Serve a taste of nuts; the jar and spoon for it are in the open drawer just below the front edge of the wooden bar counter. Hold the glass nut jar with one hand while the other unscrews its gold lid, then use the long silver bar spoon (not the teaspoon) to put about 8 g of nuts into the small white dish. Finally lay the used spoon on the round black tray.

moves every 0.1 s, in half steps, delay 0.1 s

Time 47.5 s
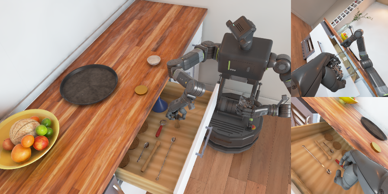C545 R523758464506599487401508515007t518531607i518563608m506544575r490540566l478539559e529733541 L616761491430499571571500570051t513485623i521414624m504423626r487417621l470413610e726804506

hold
hold
hold
hold
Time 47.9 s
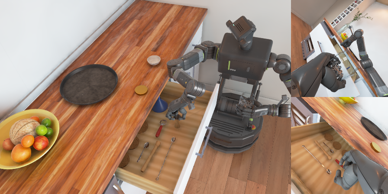C545 R523758464506599487401508515007t518531607i518563608m506544575r490540566l478539559e529733541 L616761491430499571571500570051t513485623i521414624m504423626r487417621l470413610e726804506

hold
hold
hold
hold
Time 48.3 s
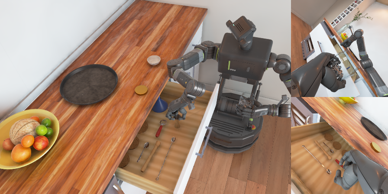C545 R523758464506599487401508515007t518531607i518563608m506544575r490540566l478539559e529733541 L616761491430499571571500570051t513485623i521414624m504423626r487417621l470413610e726804506

hold
hold
hold
hold
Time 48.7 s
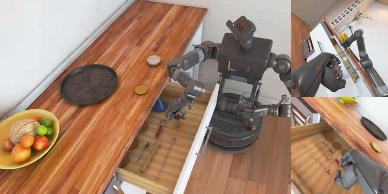C545 R523758464506599487401508515007t518531607i518563608m506544575r490540566l478539559e529733541 L616761491430499571571500570051t513485623i521414624m504423626r487417621l470413610e726804506

hold
hold
hold
hold
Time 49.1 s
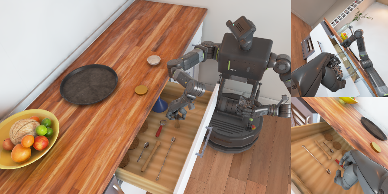C545 R523758464506599487401508515007t518531607i518563608m506544575r490540566l478539559e529733541 L616761491430499571571500570051t513485623i521414624m504423626r487417621l470413610e726804506

hold
hold
hold
hold
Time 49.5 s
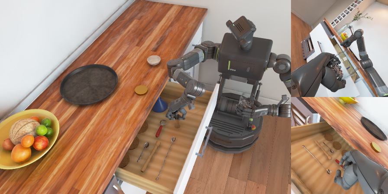C545 R523758464506599487401508515007t518531607i518563608m506544575r490540566l478539559e529733541 L616761491430499571571500570051t513485623i521414624m504423626r487417621l470413610e726804506

hold
hold
hold
hold
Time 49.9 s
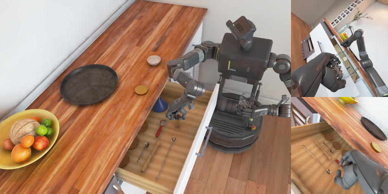C545 R523758464506599487401508515007t518531607i518563608m506544575r490540566l478539559e529733541 L616761491430499571571500570051t513485623i521414624m504423626r487417621l470413610e726804506

hold
hold
hold
hold
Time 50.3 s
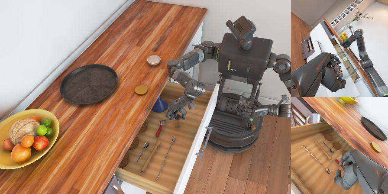C545 R523758464506599487401508515007t518531607i518563608m506544575r490540566l478539559e529733541 L616761491430499571571500570051t513485623i521414624m504423626r487417621l470413610e726804506

hold
hold
hold
hold
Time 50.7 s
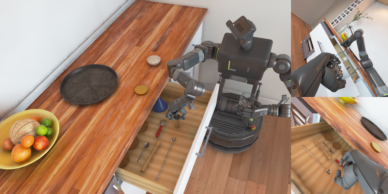C545 R523758464506599487401508515007t518531607i518563608m506544575r490540566l478539559e529733541 L616761491430499571571500570051t513485623i521414624m504423626r487417621l470413610e726804506

hold
hold
hold
hold
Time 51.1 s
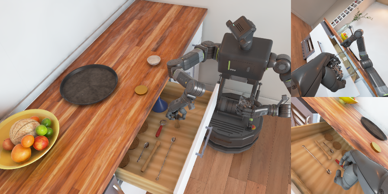C545 R523758464506599487401508515007t518531607i518563608m506544575r490540566l478539559e529733541 L616761491430499571571500570051t513485623i521414624m504423626r487417621l470413610e726804506

hold
hold
hold
hold
